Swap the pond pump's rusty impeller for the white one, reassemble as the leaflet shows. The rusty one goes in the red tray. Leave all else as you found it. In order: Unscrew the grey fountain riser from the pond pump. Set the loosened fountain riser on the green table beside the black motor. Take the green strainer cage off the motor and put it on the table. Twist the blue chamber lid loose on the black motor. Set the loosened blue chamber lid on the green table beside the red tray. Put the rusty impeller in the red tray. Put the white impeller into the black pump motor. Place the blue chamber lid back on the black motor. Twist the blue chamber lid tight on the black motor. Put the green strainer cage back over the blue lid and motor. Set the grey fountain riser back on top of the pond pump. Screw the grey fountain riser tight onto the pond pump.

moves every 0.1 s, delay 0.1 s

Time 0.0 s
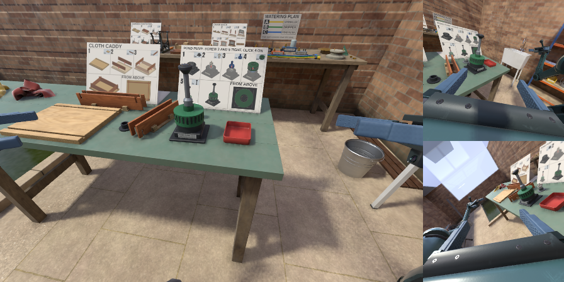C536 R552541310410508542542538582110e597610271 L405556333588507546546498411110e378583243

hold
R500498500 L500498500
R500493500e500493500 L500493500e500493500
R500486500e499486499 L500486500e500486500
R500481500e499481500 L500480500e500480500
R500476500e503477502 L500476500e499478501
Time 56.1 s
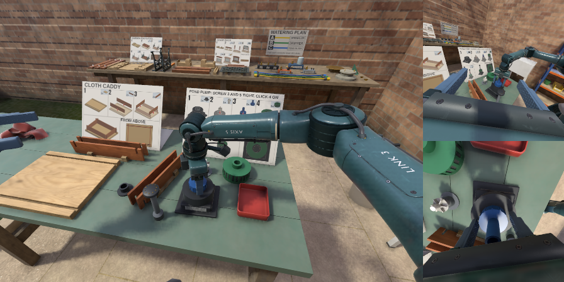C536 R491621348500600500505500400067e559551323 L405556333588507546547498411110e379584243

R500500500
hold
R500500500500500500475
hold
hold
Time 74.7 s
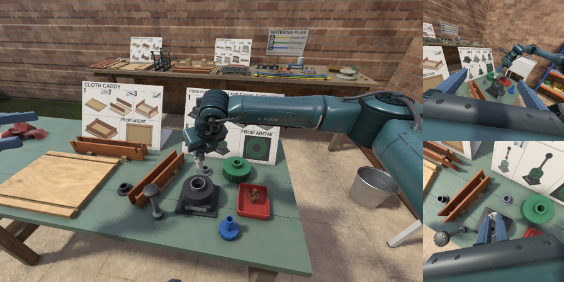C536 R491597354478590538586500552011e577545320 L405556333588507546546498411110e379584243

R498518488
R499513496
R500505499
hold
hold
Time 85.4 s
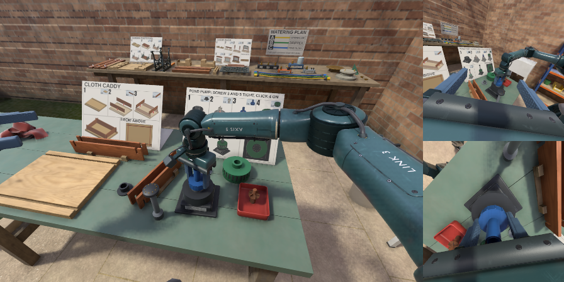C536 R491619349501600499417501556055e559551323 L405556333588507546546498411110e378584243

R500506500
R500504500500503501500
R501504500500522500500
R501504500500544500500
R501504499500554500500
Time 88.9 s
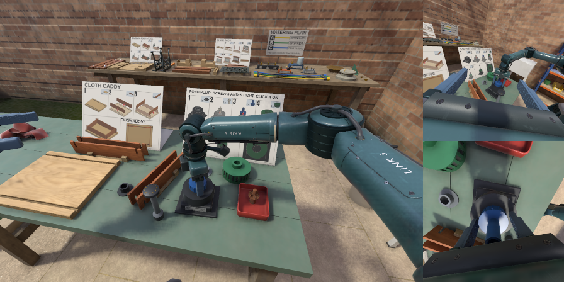C536 R490622348500600500545500411067e559552323 L405556333588507546546498411110e379584243

R500500500500445500500
R500500500500445500500
R500500500500445500500
R501500500500445500500
R501500500500445500500
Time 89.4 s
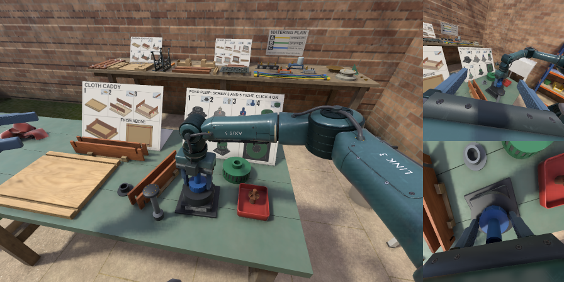C536 R490622348500600500600500494067e559552323 L405556333588507546546498411110e379584243

R500500500500445500500
R500500500500445500500
R500500500500445500500
R500500500500445500500
R500500500500445500500
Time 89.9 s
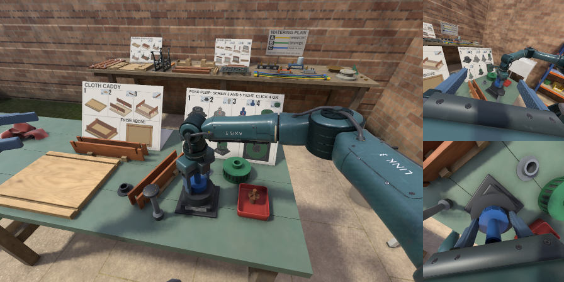C536 R491622348500600499555500583067e559553323 L405556333588507546546498411110e379584243

R500500500500445500500
R500500500500445500500
R500500500500445500500
R500500500500445500500
R500500500500444500500
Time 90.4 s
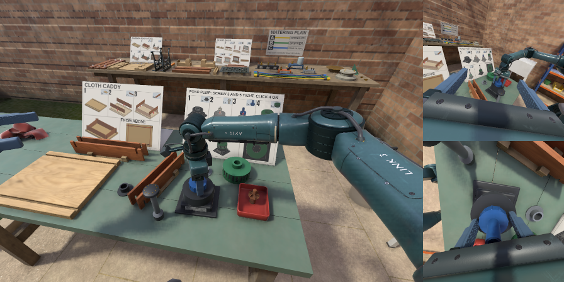C536 R491622348500600500455501589067e559553323 L405556333588507546546498411110e379584243

R500500500500445500500
R500500500500445500500e501497500
R500500500500445500500
R500500500500445500500
R500499500500445500500
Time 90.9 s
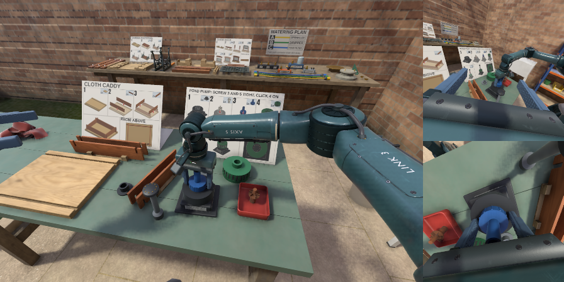C536 R491621348500600500400500506067e559551323 L405555333588507546546498411110e378583243

R500500500500446500500
R500500500500446500500
R501500500500447500500
R501500500500452499500
R500500500500471499500
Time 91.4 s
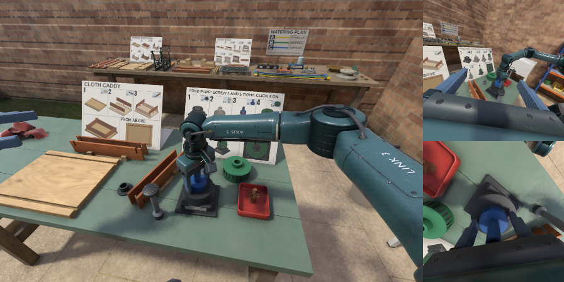C536 R491621348500600500441500420067e560552323 L405555333588507546546498411110e378583243

R499500500500490500500
R500500500
R500500500500500500475
hold
hold
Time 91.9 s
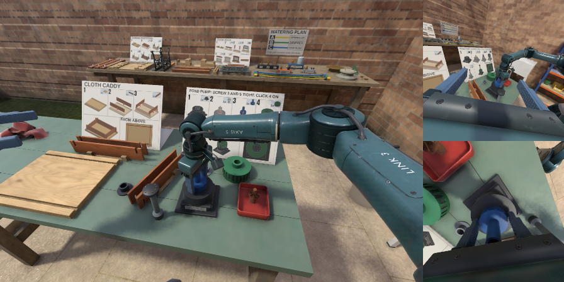C536 R491621348500600500448500414058e559552323 L405555333588507546546498411110e378583243

hold
hold
hold
R500500500500512500500
R500500500500525500500
R500500500500539500500
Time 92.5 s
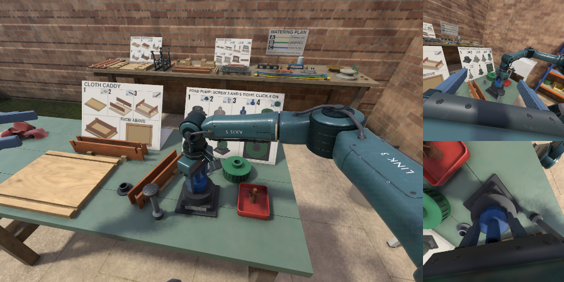C536 R491621348500600500434500425056e559552323 L405555333588507546546498411110e378583243

R500501500500549500500e500497500
R500501500500554500500
R500501500500555500500
R500501500500555500500
R500501500500555500500
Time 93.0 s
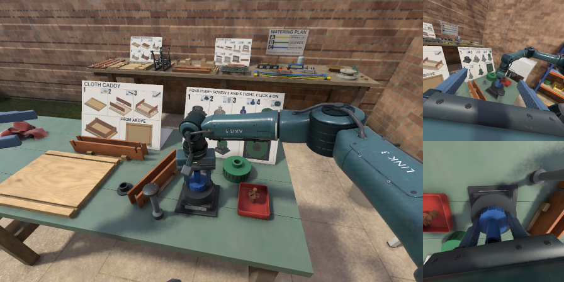C536 R491621348500600499401500515056e559551323 L405555333588507546546498411110e378583243

R501501500500555500500
R501501500500555500500
R501501500500555500500
R501501500500555500500
R501501500500555500500
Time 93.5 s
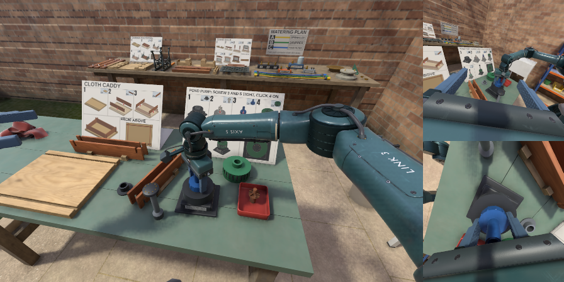C536 R491621348500600499463501593056e559552323 L405555333588507546546498411110e378583243

R501501500500556500500
R501501500500556500500e500498500
R501501500500555500500
R501501500500555500500
R501501500500555500500
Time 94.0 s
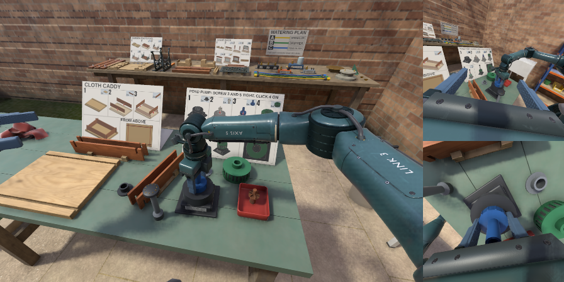C536 R491622348500600500554500584056e559552323 L405556333588507546546498411110e379584243

R501501500500555500500
R501501500500555500500
R501501500500555500500
R501501500500555500500e500496500
R500501500500555500500
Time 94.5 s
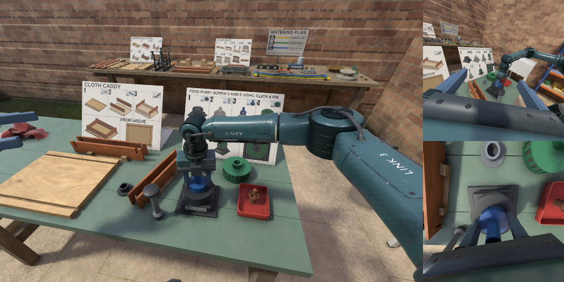C536 R491622348500600500599500486056e559552323 L405556333588507546546498411110e379584243

R500501500500554500500
R500501500500550500500
R500501500500546500500
R500501500500541500500
R500501500500538500500
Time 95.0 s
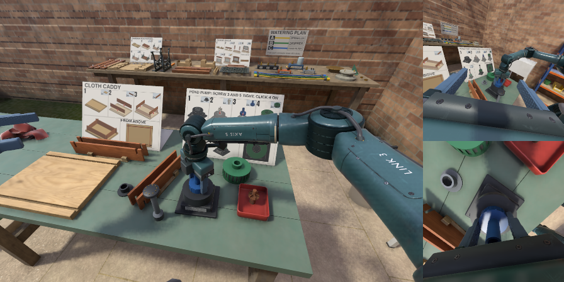C536 R491623348500600500556500417056e559553323 L405557333588507546546498411110e379584243

R500501500500532500500
R500501500500524500500
R500501500500516500500
hold
hold
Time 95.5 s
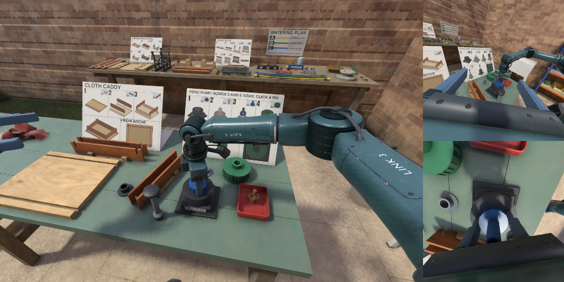C536 R491623348501600500520500402056e559553323 L405557333588507546546498411110e379584243

R500500500500504500521
hold
hold
R500500500
hold
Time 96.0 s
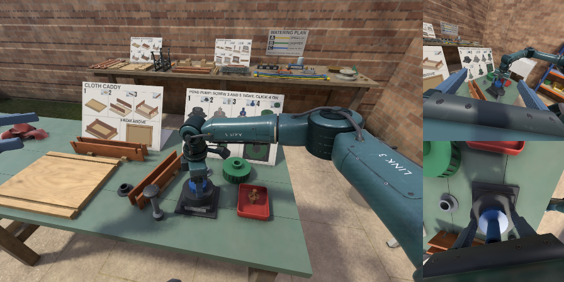C536 R491623348501600500517500402077e559553323 L405557333588507546546498411110e379584243

hold
R500499500
R500494500500497499500
R500488500500493498500
R500481500501488497500
R501475501501485496500
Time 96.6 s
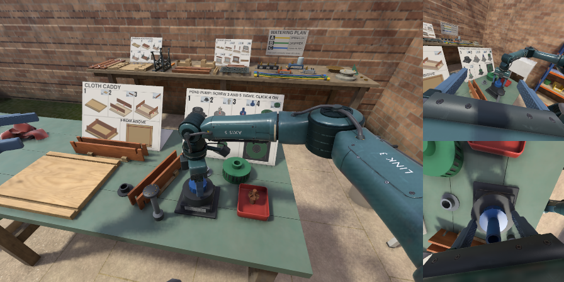C536 R491619348503600500524499403077e558550323 L405557333588507546546498411110e379584243

R501472501501483496500
R501472501502482496500
R503472502503482495500
R505473504503482495483
R511480509503482496500
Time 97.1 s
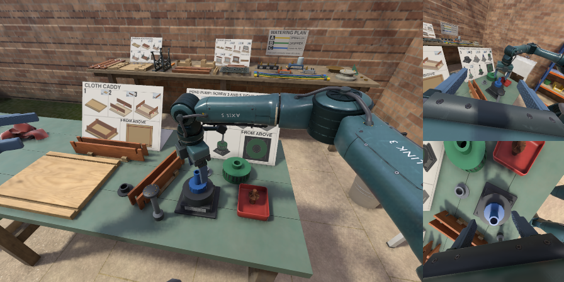C536 R492604349510599506555500416076e557541322 L405557333588507546546498411110e379584243

R519488514503482496500
R524496517503482496500
R524502518503482497500
R524504519504482497500
R524504518504482497500
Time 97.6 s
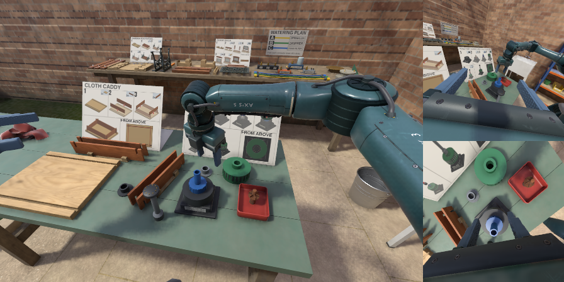C536 R503600358512598516580500440060e567539322 L405557333588507546546498411110e379584243

R523504517504482497500
R523504518505482498500
R523504519505482498500
R523504519505482498500
R522505518505482499500
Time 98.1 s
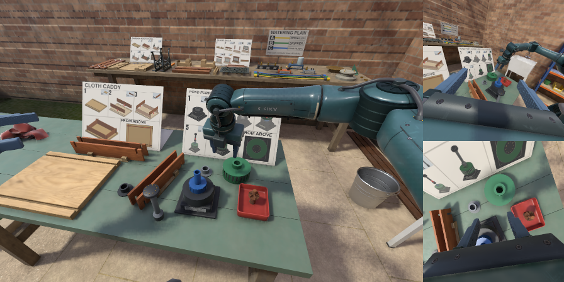C536 R515603368509596528596499471060e578540319 L405557333588507546546498411110e379584243

R522507517505482499500
R521511516505482499500
R518515514505482500500e520505492
R512519510505483500500
R507521507505484500500
